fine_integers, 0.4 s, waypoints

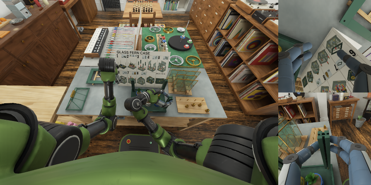R 361 -165 192, 1 -94 -34, -100 -2 0, 16, tips 0 -17 145, 12 17 146, -12 17 146. L 551 189 147, 13 -12 -98, 90 43 6, 55, tips 0 36 145, 12 -36 147, -12 -36 146. Base. Camera 100 4 706, 51 3 -86, 5 -100 0
36115,-16538,19233,14697,-14470,10373,1611,0,-1664,14470,1151,1655,14612,-1151,1659,14569,55052,18851,14690,15972,25026,-519,5498,0,3642,14503,1152,-3564,14676,-1152,-3569,14635,0,0,0

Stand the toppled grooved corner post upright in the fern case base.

36108,-16521,15599,14758,-14506,10353,129,0,-12,13832,1151,149,14037,-1151,140,13933,55057,18856,14681,15977,25032,-499,5517,0,3662,14506,1152,-3594,14680,-1151,-3556,14641,2,-6,-3
